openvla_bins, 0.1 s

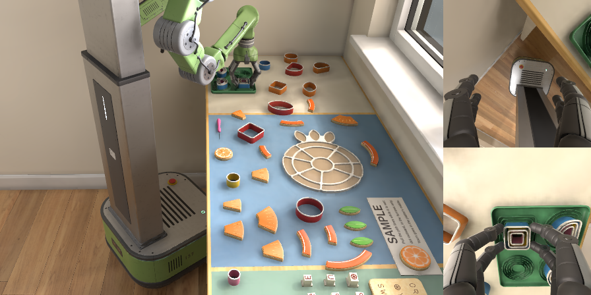R 87 -263 1688, -2 80 60, -100 1 -5, 43, tips 18 -29 146, 18 29 147, -18 30 147, -18 -30 147. L -187 -389 1791, -2 80 59, 70 43 -57, 126, tips 18 74 147, 18 -74 147, -18 -74 147, -18 74 147. Base. Camera 825, 2 -80 -60

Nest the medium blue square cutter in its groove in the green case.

128 128 128 128 128 128 93 128 127 128 128 130 128 128 130 128 128 126 128 128 128 128 128 128 128 255 128 128 128 128 128 128 128 128 128 128 128 128 128 128 128
